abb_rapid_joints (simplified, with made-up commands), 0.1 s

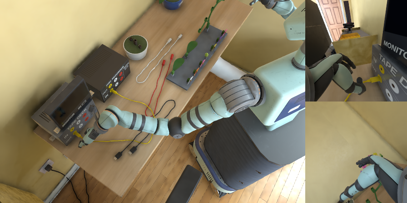R joints 23 40 -7 120 -101 27 -132, 489 -127 325, 7 99 12, 98 -9 19, 81, tips 13 -10 103, 18 89 104, 3 90 105. L joints 15 34 63 79 6 -83 109, 266 816 76, 44 41 -80, 67 -74 0, 18, tips 14 -18 90, 14 -61 91, 6 -36 62. Torso joints 243. Base. Camera -211 701 1182, 41 -20 -89, -44 -90 0
T_ROB_R: MoveAbsJ [22.9,39.8,-7.0,120.3,-101.3,27.0,-131.9], v10, fine, tool0;
T_ROB_R: g_MoveTo 80.6;
T_ROB_R: Set_thumb [12.6,-10.3,103.3];
T_ROB_R: Set_index [17.8,89.0,104.3];
T_ROB_R: Set_middle [3.4,89.6,105.3];
T_ROB_L: MoveAbsJ [14.8,34.1,62.7,79.1,5.6,-82.9,108.7], v10, fine, tool0;
T_ROB_L: g_MoveTo 18.3;
T_ROB_L: Set_thumb [13.5,-17.6,90.0];
T_ROB_L: Set_index [13.8,-60.9,91.2];
T_ROB_L: Set_middle [5.5,-36.1,62.2];
Set_torso [243.5];
Set_base [0.0,0.0,0.0];

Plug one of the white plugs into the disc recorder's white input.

T_ROB_L: MoveAbsJ [14.6,33.2,62.4,80.8,6.0,-82.9,108.2], v80, fine, tool0;
T_ROB_L: Set_thumb [13.7,-17.6,90.0];
T_ROB_L: Set_index [13.3,-61.3,91.2];
T_ROB_L: Set_middle [5.6,-36.2,61.7];
